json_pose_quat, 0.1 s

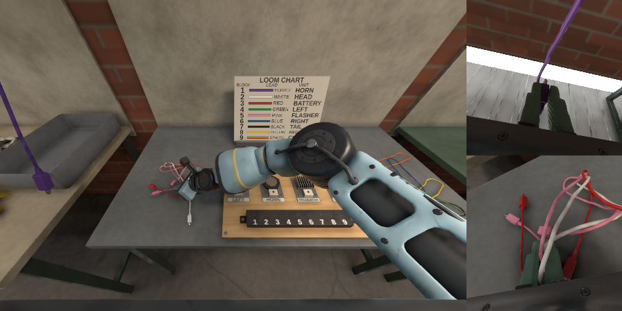R 533 216 28, 29 74 -61, 93 -36 1, 4. L 485 222 912, 86 1 51, -1 100 -1, 11. Base. Head 0 45. Camera 183 0 543, 71 0 -70, 0 -100 0
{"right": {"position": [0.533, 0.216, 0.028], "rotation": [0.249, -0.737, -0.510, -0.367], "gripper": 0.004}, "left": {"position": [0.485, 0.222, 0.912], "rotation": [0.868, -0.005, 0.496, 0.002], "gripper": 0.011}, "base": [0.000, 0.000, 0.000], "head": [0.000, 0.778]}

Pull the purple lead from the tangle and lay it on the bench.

{"right": {"rotation": [0.249, -0.737, -0.510, -0.368], "gripper": 0.006}, "left": {"gripper": 0.000}}
